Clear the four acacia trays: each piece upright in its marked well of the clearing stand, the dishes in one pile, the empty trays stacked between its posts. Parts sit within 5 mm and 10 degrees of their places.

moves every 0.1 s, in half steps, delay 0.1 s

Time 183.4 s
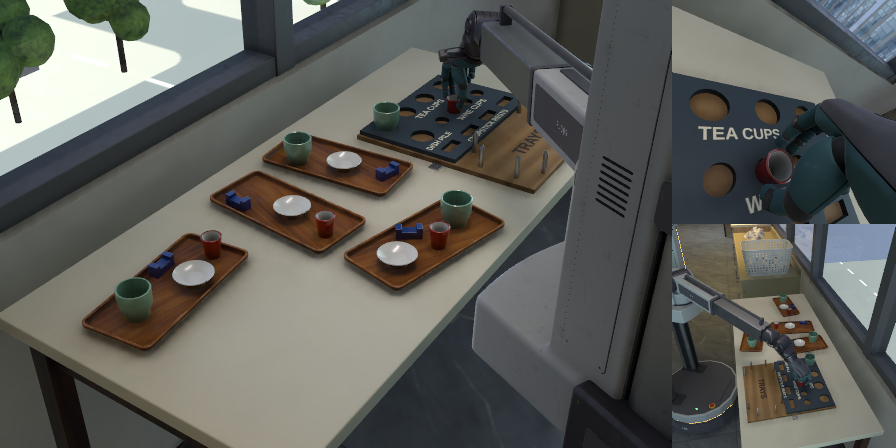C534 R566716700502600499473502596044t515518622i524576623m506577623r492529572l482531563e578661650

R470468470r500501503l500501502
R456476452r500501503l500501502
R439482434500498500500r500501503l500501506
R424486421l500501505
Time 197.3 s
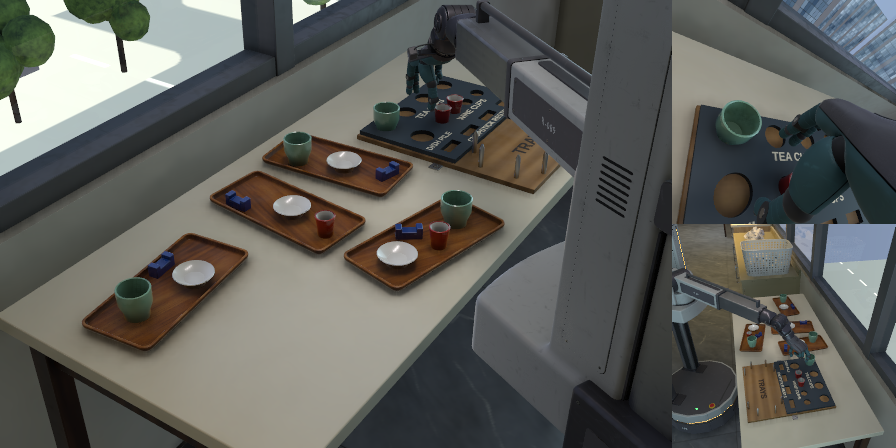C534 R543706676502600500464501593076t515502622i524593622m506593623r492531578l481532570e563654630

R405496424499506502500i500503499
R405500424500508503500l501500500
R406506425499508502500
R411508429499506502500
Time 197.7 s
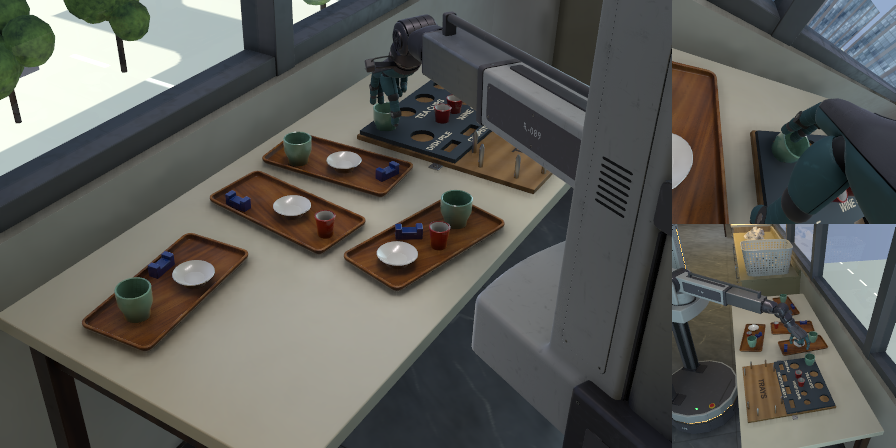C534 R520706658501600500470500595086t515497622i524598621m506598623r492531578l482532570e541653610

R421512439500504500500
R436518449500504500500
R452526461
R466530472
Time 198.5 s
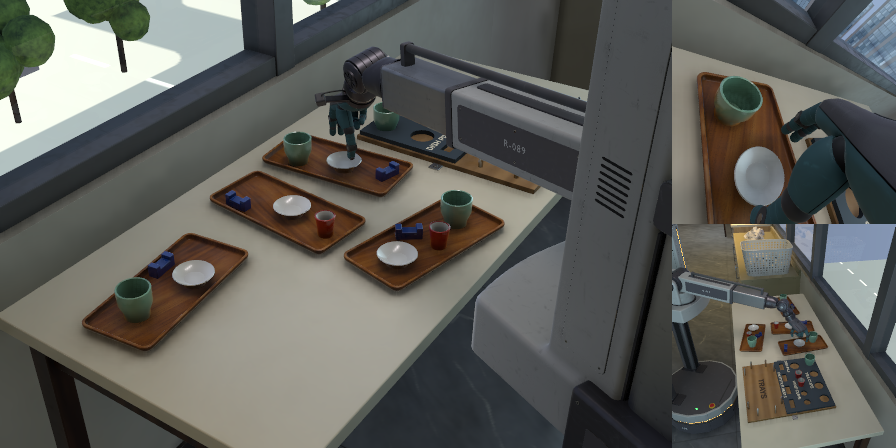C534 R503715644501600500473500596086t515497622i524598621m506598623r492531578l482532570e527661597

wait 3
R500500503
R502500504
hold
hold
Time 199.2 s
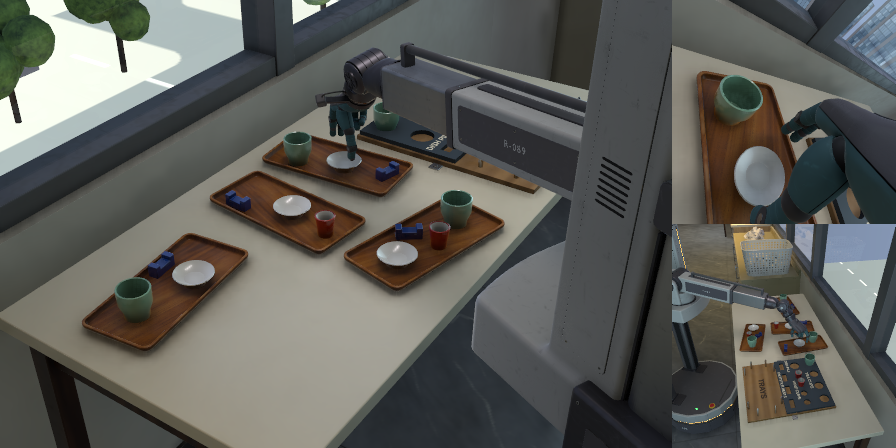C534 R504715644501600500473500596086t515497622i524598621m506598623r492531578l482532570e527661597

hold
R498510499
R497522498t500502500i499491502m500499500
R498528499t500505500m500496500
R498530499m500492500
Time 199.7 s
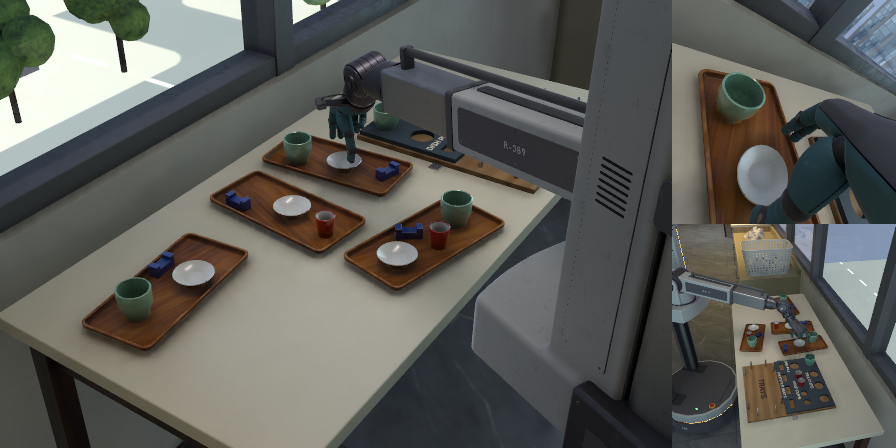C534 R503718644500600500473500596082t515498622i524593622m506598623r492531578l482532570e526664597

R498528499t500505500m500496500
R500522500t500504500m500496500
R502516501t500504500m500496500
R502512501t500501500i500499500m500500499
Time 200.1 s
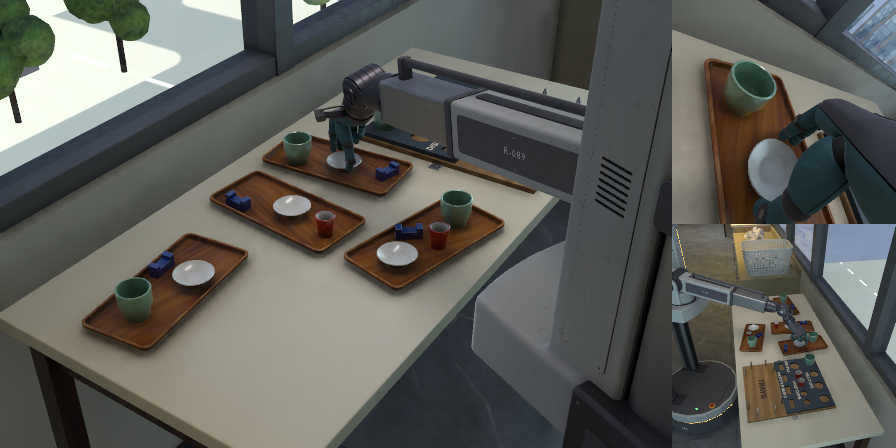C534 R503723644501600500473500596071t515504622i523589623m506591623r492531578l482532570e526668597

Rt500504500i500495500m500499499r500500499l501500499
Rt500508500i500493501m500497500r500499496l501499497
Rt500512500i500492501m500494500l502499496
Rr500499496l502499496
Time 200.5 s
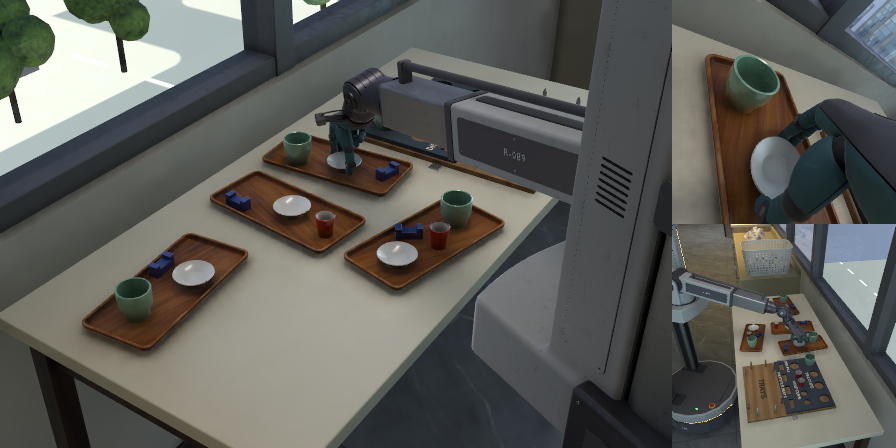C534 R503724644501600500473500596067t515506622i524587623m506589622r492531577l482532569e526669597

Rt501513499i499489500m500494500r500499496l502500496
Rr500499496l501499496
Rt502513499r500499496l501499496
Rr500499496l501499496
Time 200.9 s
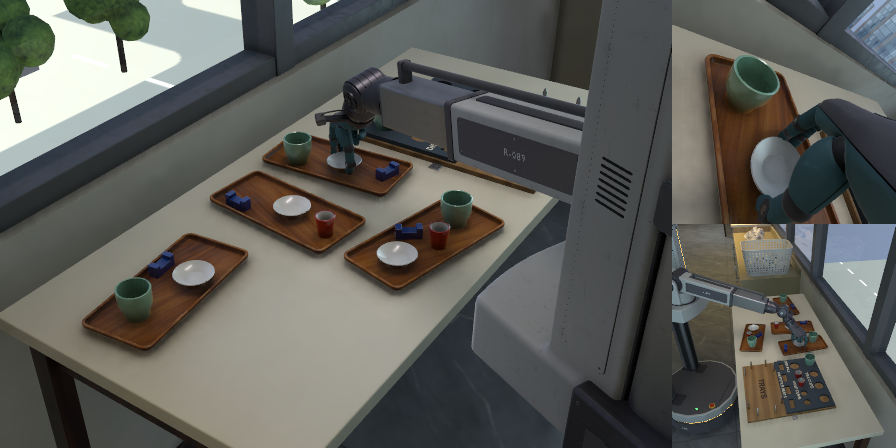C534 R503724644500600500473500596064t515507622i524586623m506587623r492529572l484530563e526669597

Rr500499496
R500498500t501514499r500499496
R500486500r500499496l500501499
R503470502
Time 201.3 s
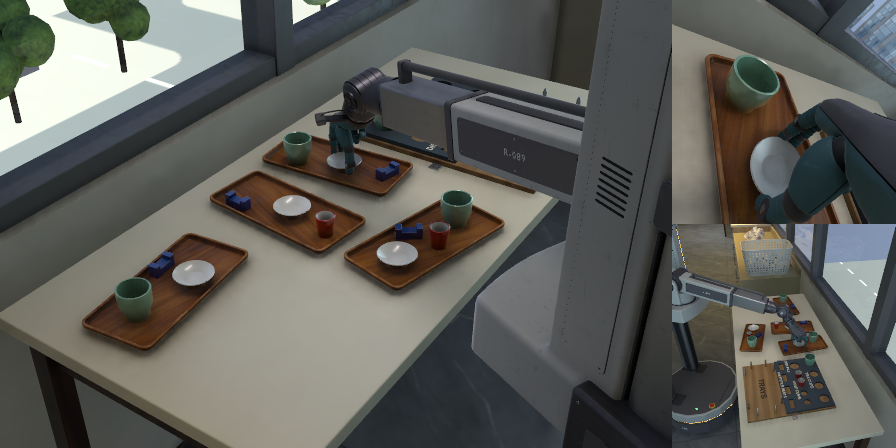C534 R503724644500600500473500596064t515507622i524586623m506587623r492528568l484530559e526668597

R513456510
R525450516r500500497l500501499
R544452528
R563460540499502502500
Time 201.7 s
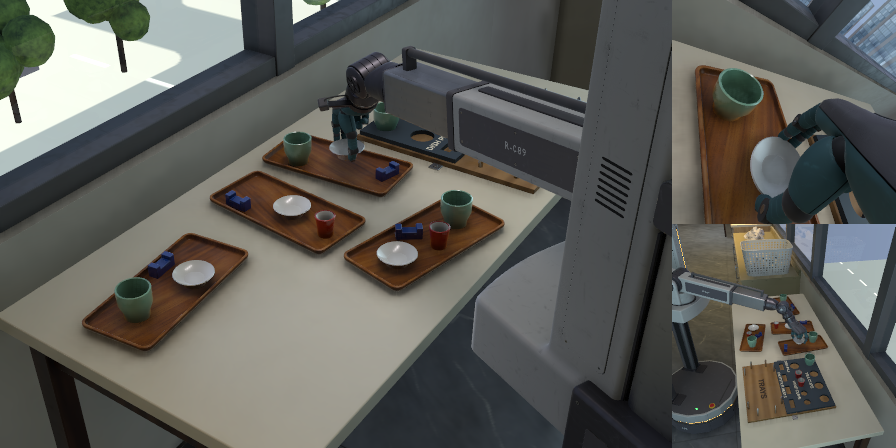C534 R505716645500600500473500596064t515507622i524586623m506587623r492528566l483531557e528661598

R582472554
R597480565
R603490567
R599498564501500498500
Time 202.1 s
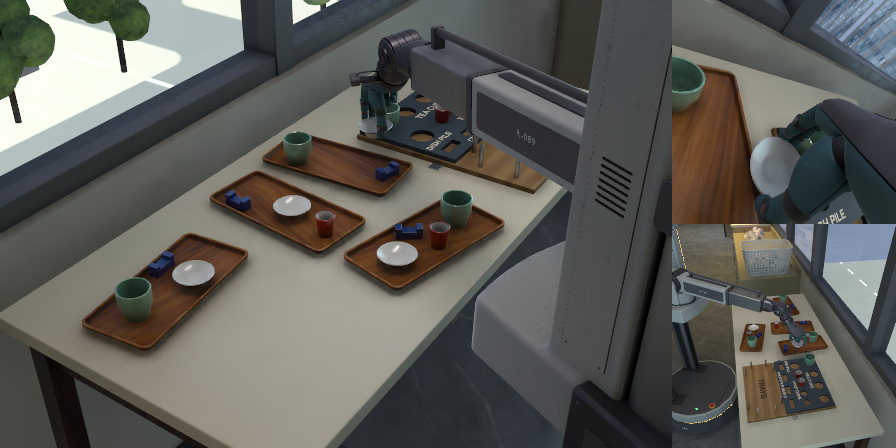C534 R522709656500600499474501596064t515507622i524586623m506587623r492528564l483531556e542656607

R588508556
R572516547
R554526535
R536534525
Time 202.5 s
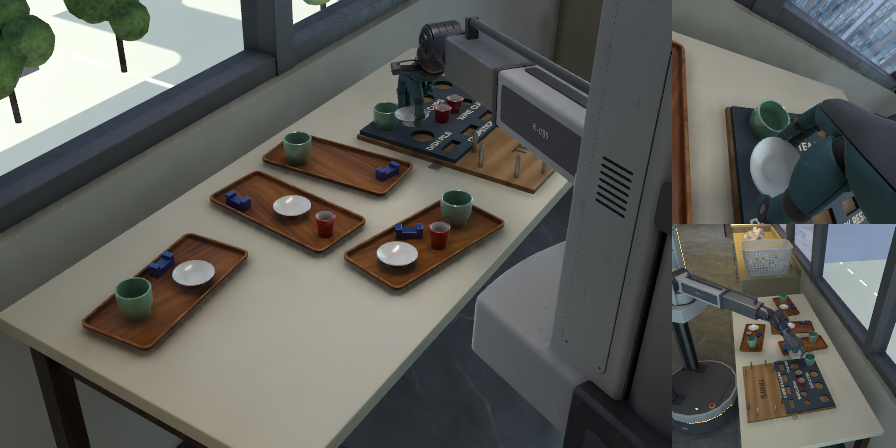C534 R541710668500600500473500596064t515507622i524586623m506587623r492528564l483531556e558657618

R519534512
R508530503
R502516501
hold
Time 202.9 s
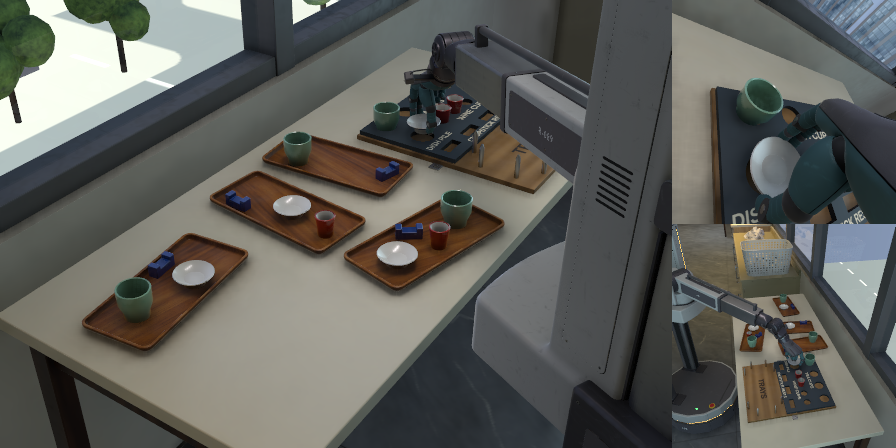C534 R546717671500600500474500596064t515507622i524586623m506587623r492528564l483531556e562663621

hold
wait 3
R497500500
hold
hold
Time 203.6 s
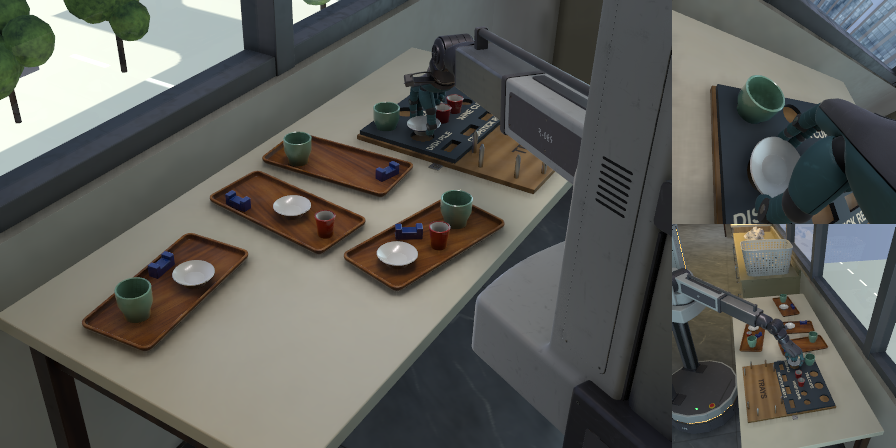C534 R546718671500600500474500596064t515507622i524586623m506587623r492528564l483531556e562663621

hold
R500502500500500503500
R500504503
R500506503500500503500
R499508502
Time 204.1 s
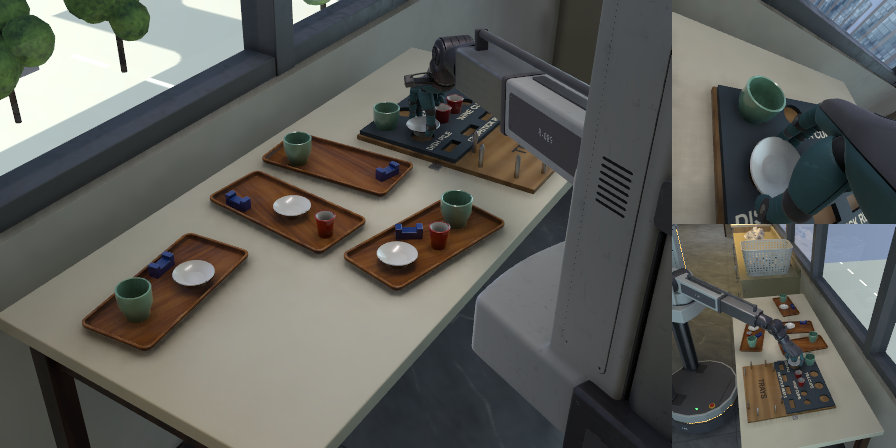C534 R546718671499600500474500596064t515507622i524586623m506587623r492528564l483531556e562664621

R499510502502500501500
R499508502
R500508500
R500508500
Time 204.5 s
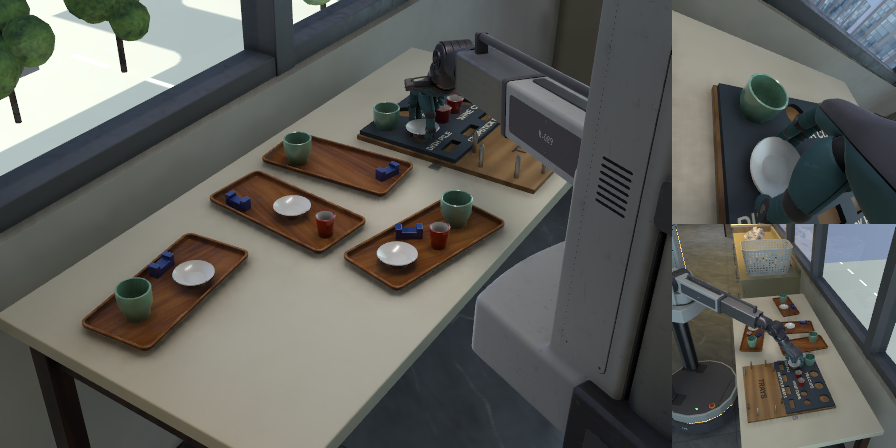C534 R545720671498600501474499596064t515507622i524586623m506587623r492528564l483531556e563666621

R502508501
R500508503
R499506502
hold
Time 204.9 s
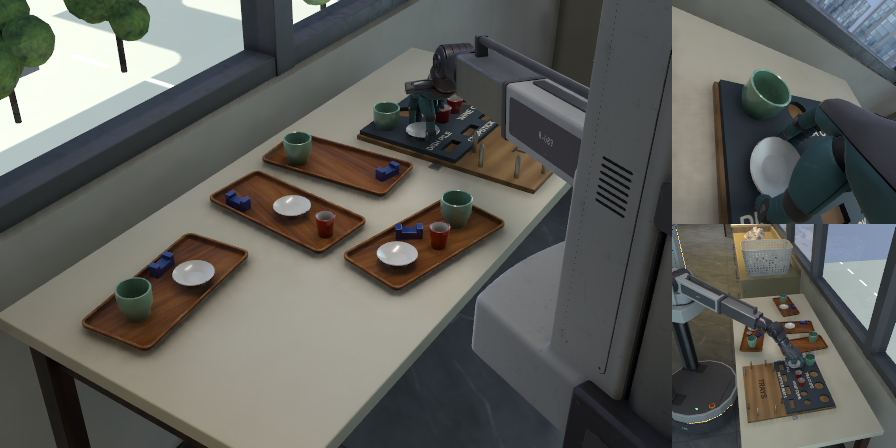C534 R546722671498600501474499596064t515507622i524586623m506587623r492528564l483531556e563667621

R500500500
hold
hold
Rt501507500i500495500m500498500
Rt501500500i501500500m501500500r500500499
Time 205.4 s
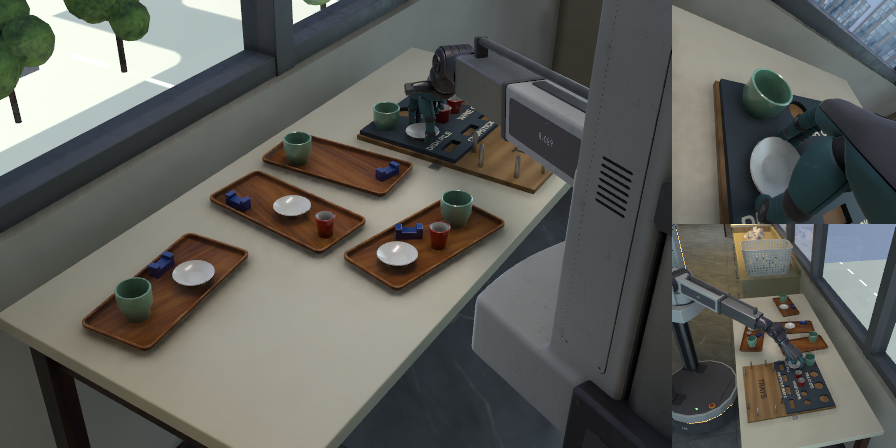C534 R546722671498600501474499596064t515507622i524586623m506587623r492528564l483531556e563668621

R500498500t500499500i500501500m500501500r500500499
Rr499500500
Rt499499500i499500500m499501500r499500500
Ri500501500m500501500r501500500
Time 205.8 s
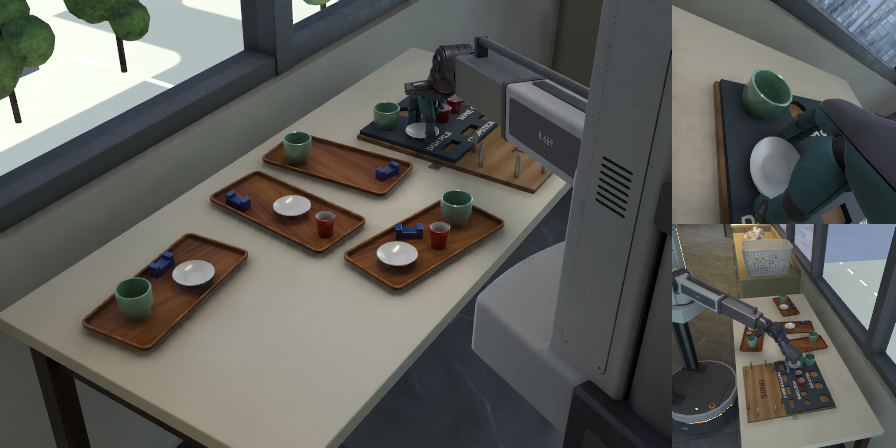C534 R546722671498600501474499596068t516505622i524588623m506588623r492528565l483531556e563668621

R500498503t500495500i500505500m500505500r500500501l500500501
R500494503t500499500i500502500m500501500r500500503l500500502
R500484500t500497500i500503500m500503500l500500502
R498472499t500495500i500505499m500505500r500500503l500499506
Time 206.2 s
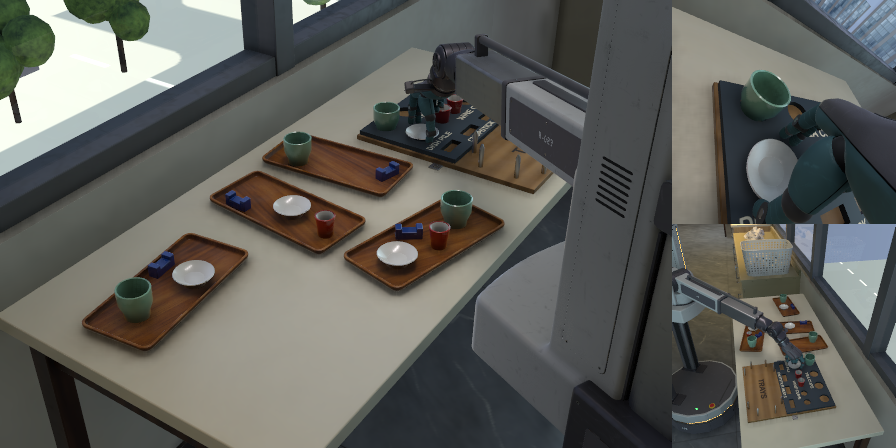C534 R546720671498600501474499596074t515502622i524591622m506591623r492528567l483531558e563666621

R493458492t500494500i500507499m500507500r499502508l499501507
R486452485r499502507l500501508
R472456471m500503500l500501505
R457470458500500497500r500501503l500500504
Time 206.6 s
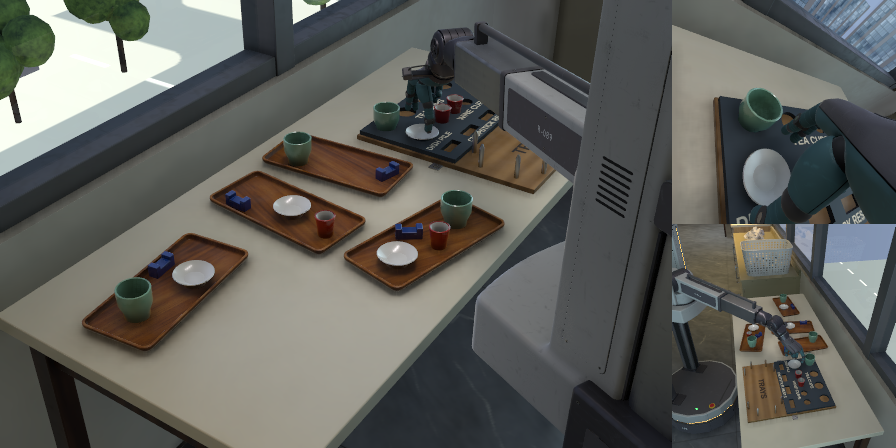C534 R543712669498600501474498596086t515497622i524598621m506598623r491530575l482532566e561660619

R438484439r500501502l500501504
R425492424r500501502l500501502
R414498411l500501502
R409500407
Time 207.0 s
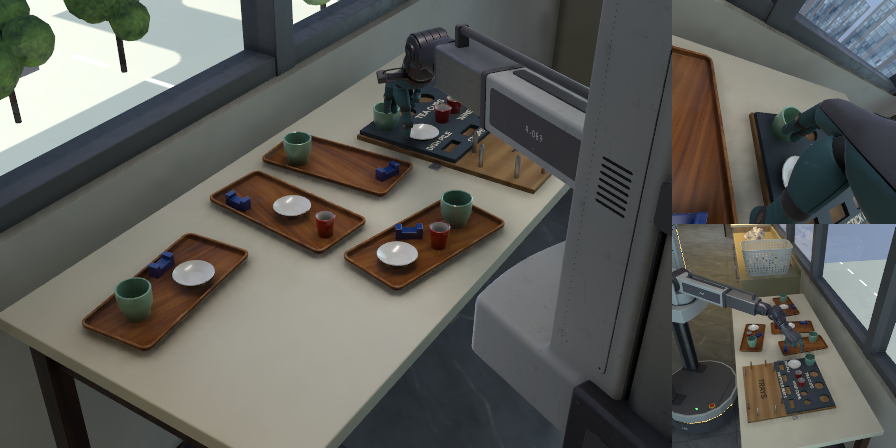C534 R529709655499600501474499596087t515496622i524598621m506598623r491531578l482532569e551656607

R408502406
R408502406l500500501
R408502406
R409504407
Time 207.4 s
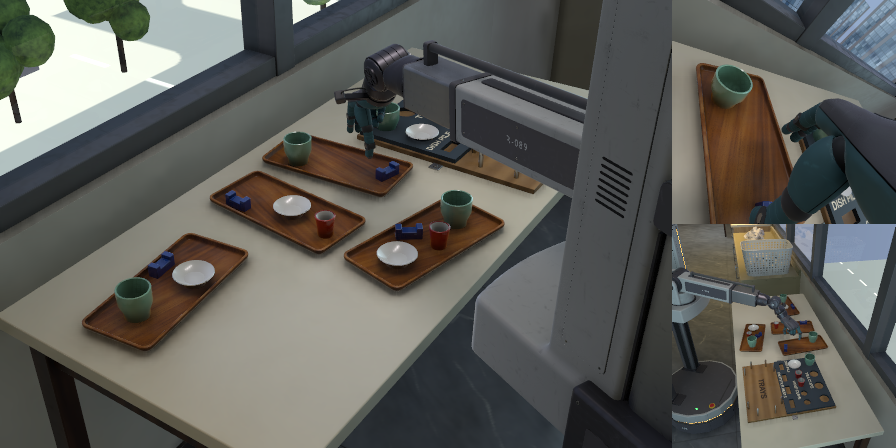C534 R510709634500600501474498597087t515496622i524598621m506598623r491531578l482532570e535656589

R409504407497498500500
R411506409
R419506417497500500500
R431508429
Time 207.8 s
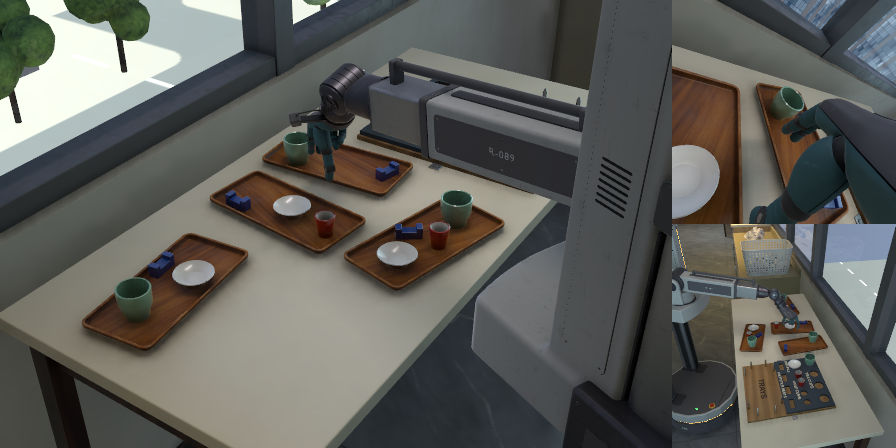C534 R488710612500600501474499596087t515496622i524598621m506598623r491531578l482532570e516657568

R445510444
R457512458
R474516475
R488520489
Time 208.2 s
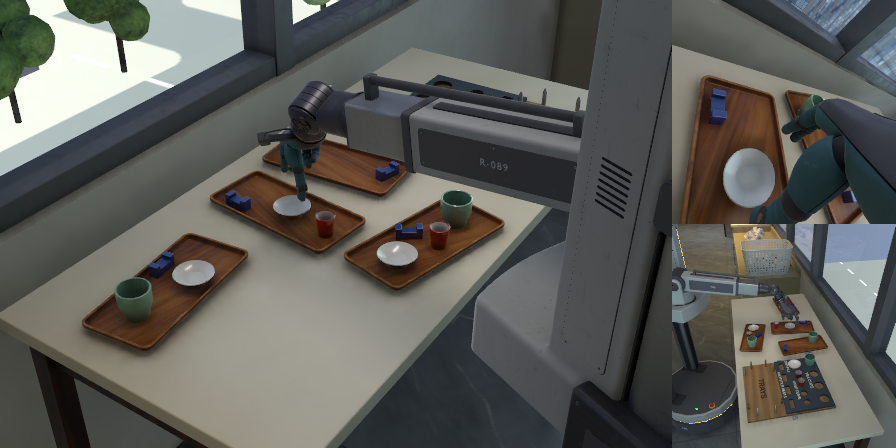C534 R479713602500600500474500596087t515496622i524598621m506598623r491531578l482532570e508659560

R497514498
hold
hold
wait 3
R503500502
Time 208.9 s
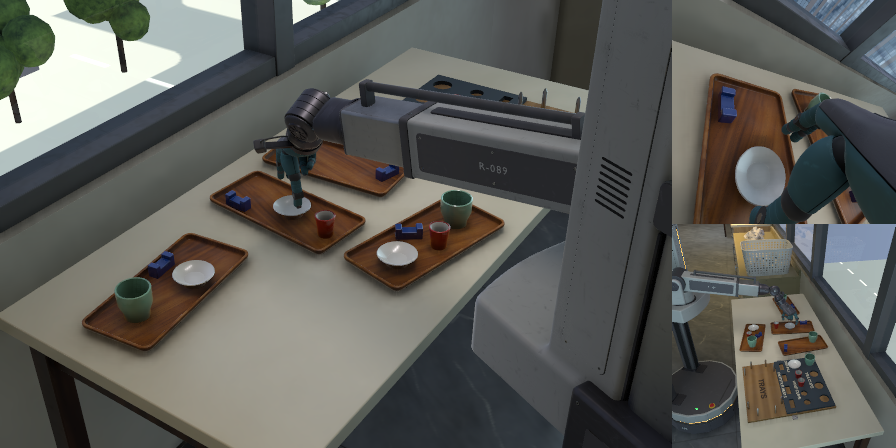C534 R478715602500600500473500596087t515496622i524598621m506598623r491531578l482532570e508660559

hold
R502500504
hold
hold
R500510500
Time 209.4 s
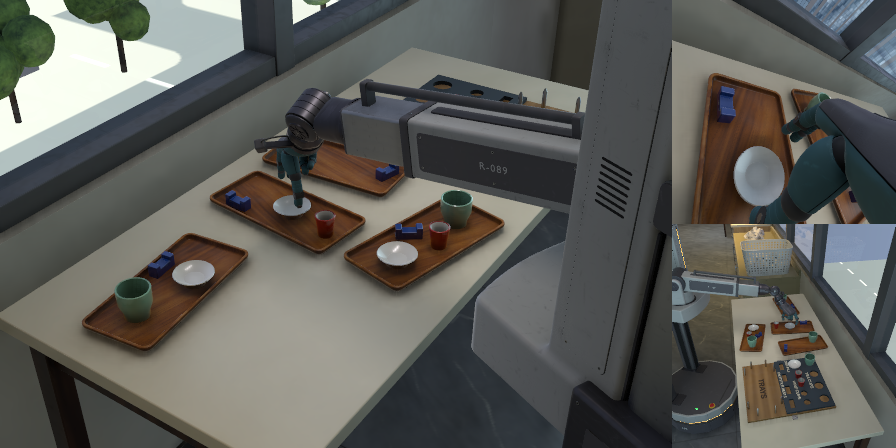C534 R478715602500600500473500596087t515496622i524598621m506598623r491531578l482532570e508660560

R497522500i500498501m500499500
R497530500t500504500i500495502m500496500
R499530502t500507500m500492500
R500528503t500510500i500495501m500496500
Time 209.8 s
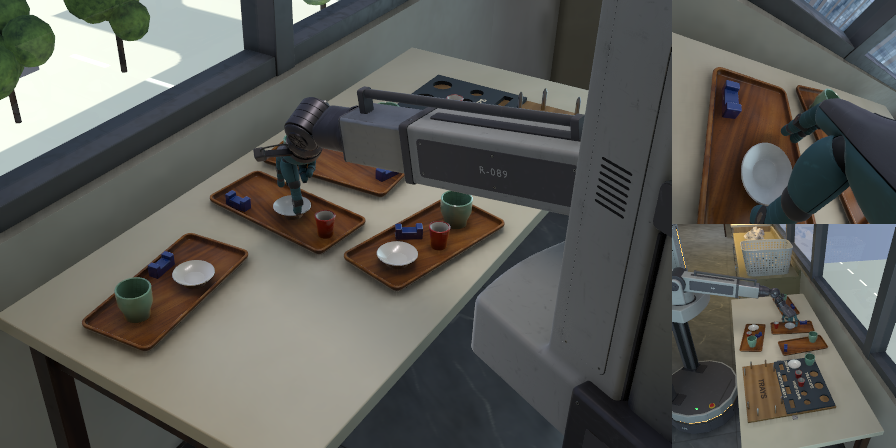C534 R478719602500600500474500596082t515498622i524595622m506596623r491531578l482532570e507664559

R500526503t500503500i500495501m500496500
R500518503t500502500i500496501m500496500
R502512501t500498500m500500499
Rt500503500i500496501m500499500r500500498l501500500
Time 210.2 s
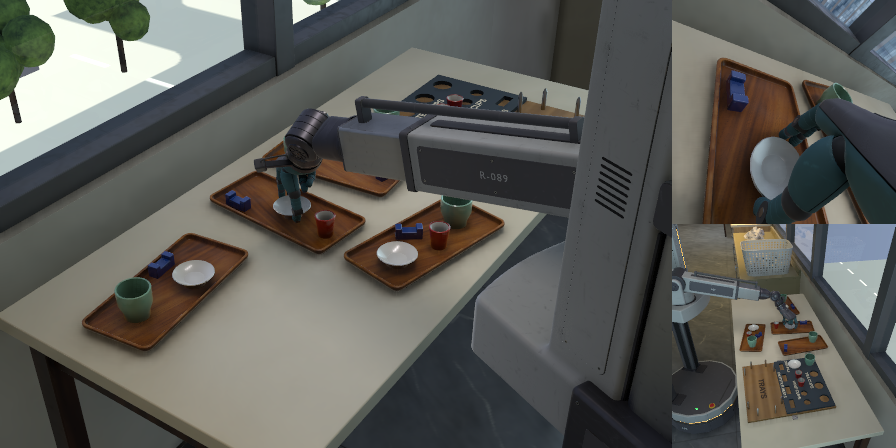C534 R478724602500600500473500596070t515504622i524589623m506590623r491531578l482532570e507668560

Rt500500499i500501500m500499500r500500499l500500501
Rt500503499i500502499m500496500
Rt500504500m500495500
R500500503m500495500
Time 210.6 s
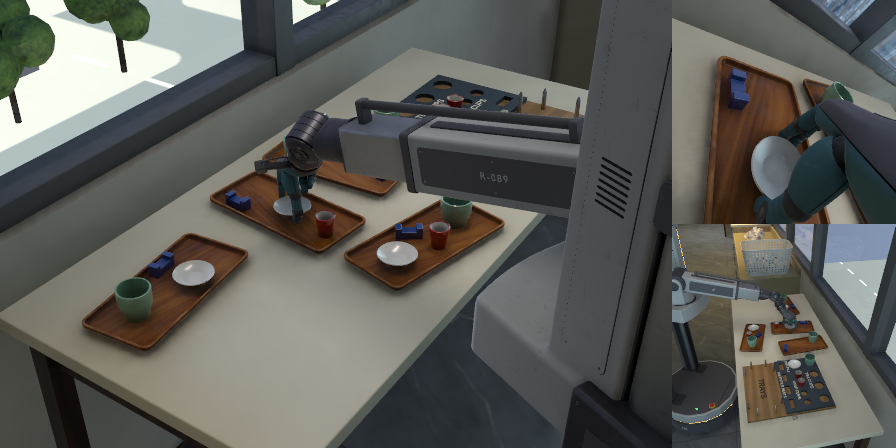C534 R478725602500600500473500596068t515506622i524590623m506588623r491531578l482532570e507669560

Rt500503500m500495500
Ri500499500m500499500l501500500
Rt500508500i500496501m500497500r500499497l501500498
Rt500513499i500494501m500494499r500499496l502499496
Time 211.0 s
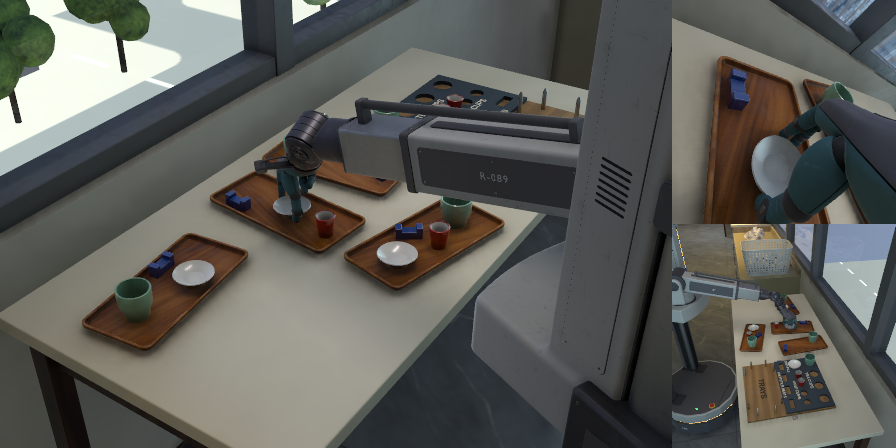C534 R478725602500600500473500596065t516507622i524589623m506586623r491531578l482532570e507669560

Rm500493499r500499496
Rt500513499i499494501m500491499r500499496l502499496
Rt500512499r500499496l502499496
Rr500499496l501499496
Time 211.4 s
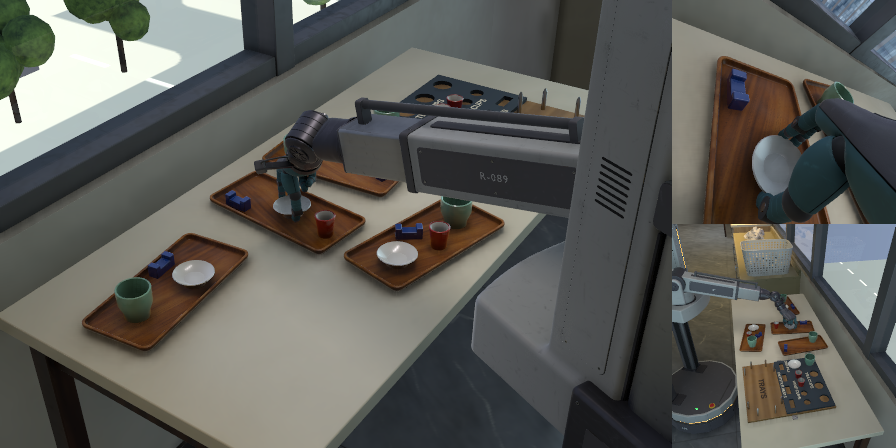C534 R478725602500600500473500596062t515510622i524587623m506585623r492530573l483531565e507669560

Rr500499496l501499496
Rr500499496
R502498501r500499496l501500498
R502486501r500499496
R504472505
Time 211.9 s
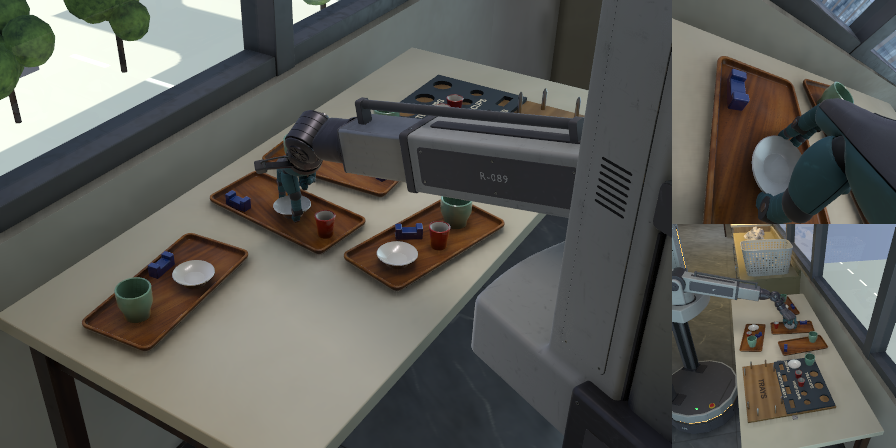C534 R478724602500600500473500596062t515509622i524587623m506585623r492528568l484529560e507668560

R514462515r500500497l500501499
R527458528
R544464545
R559468562r500500497l500501499
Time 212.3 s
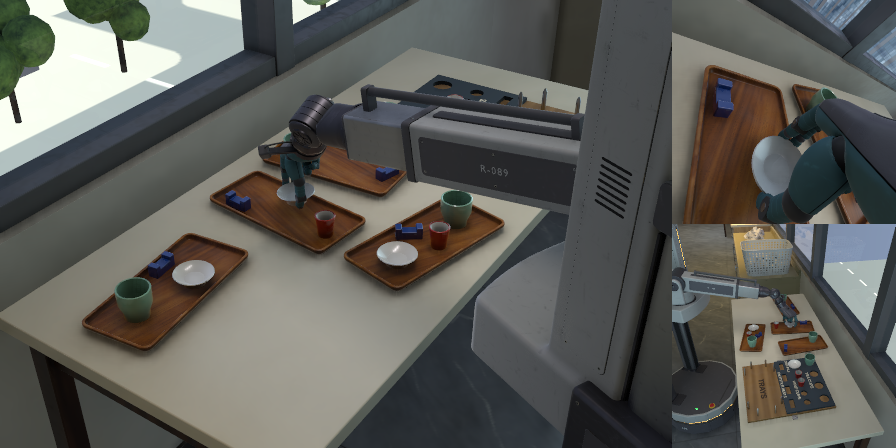C534 R481717604500600500474500596062t515509622i524587623m506585623r492528566l483530558e509663562

R574476578
R584480588
R587484590
R587488590
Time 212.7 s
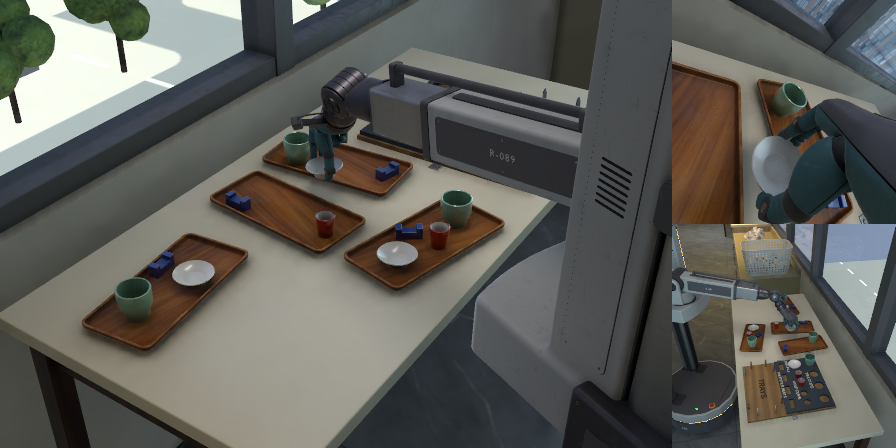C534 R495712620500600500473500596062t515509622i524587623m506585623r492528564l483531556e522658575

R589492591
R591494593
R589496591501500498500
R587498590
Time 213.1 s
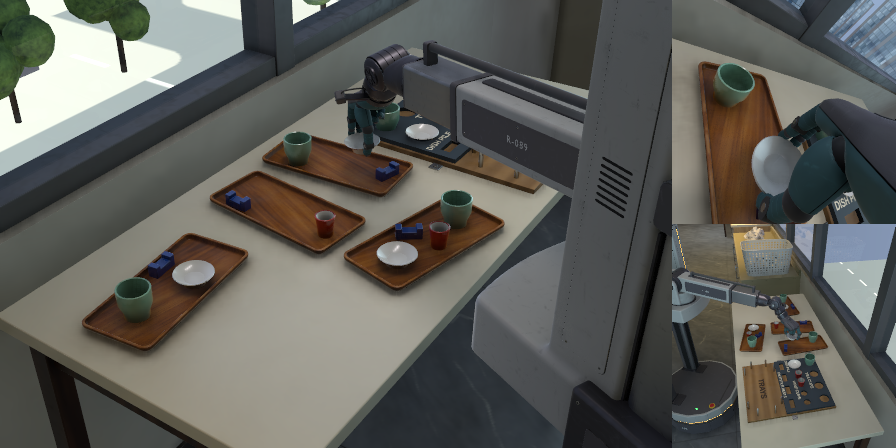C534 R514710639499600500473500596062t515509622i524587623m506585623r492528564l483531556e537656592

R586500589
R584500588
R574502578
R565506566
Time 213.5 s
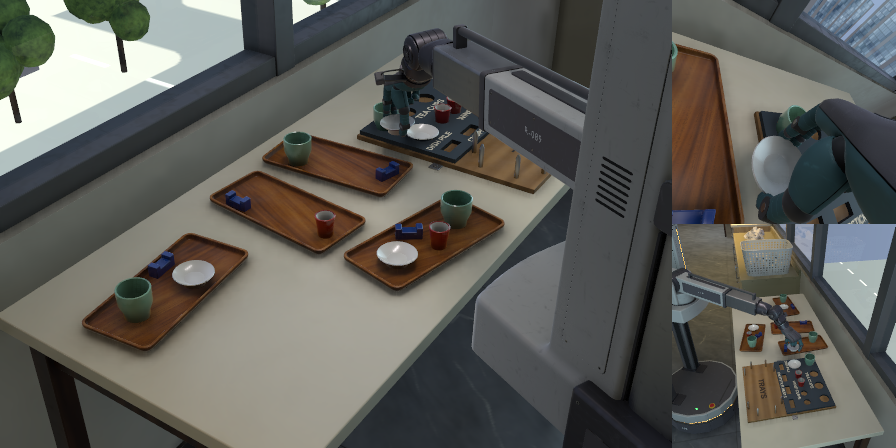C534 R535710660500600500473500596062t515509622i524587623m506585623r492528564l483531556e555657613

R552512551
R538516539
R522522524
R510524510
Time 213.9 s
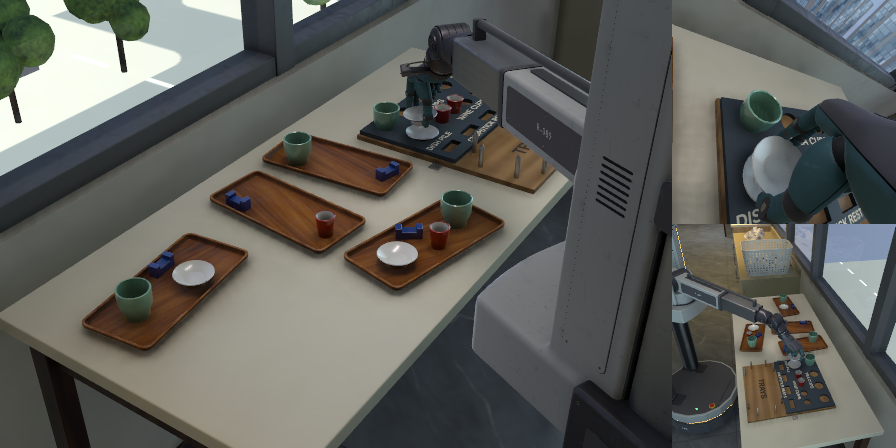C534 R545712671500600500473500596062t515509622i524587623m506585623r492528564l483531556e562660621

R503516502
hold
hold
hold
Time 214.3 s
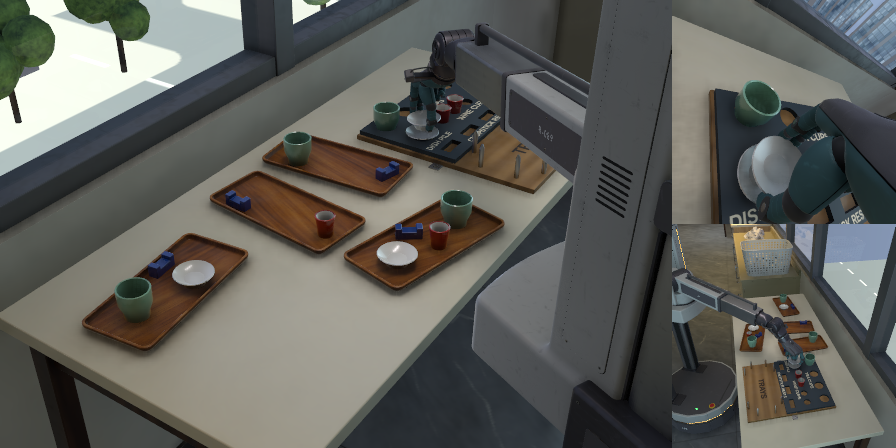C534 R546715671500600500473500596062t515509622i524587623m506585623r492528564l483531556e562661621

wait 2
R497498500
hold
R498500499
hold
